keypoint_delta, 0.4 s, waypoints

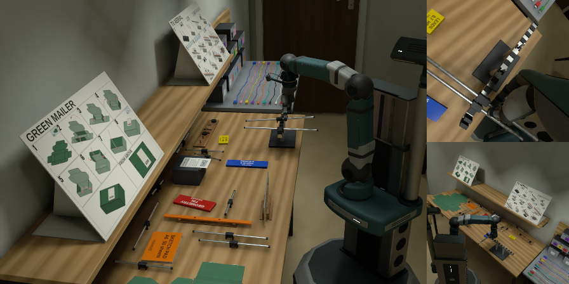R 258 856 1883, -14 78 -61, 24 62 75, 0, tips 15 37 125, 16 55 125, 7 45 63. Base. Camera 1025, -3 45 89, 100 7 0

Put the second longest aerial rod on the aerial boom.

R505519503498501501499501501t501508498i501492497m500500500 B500500500
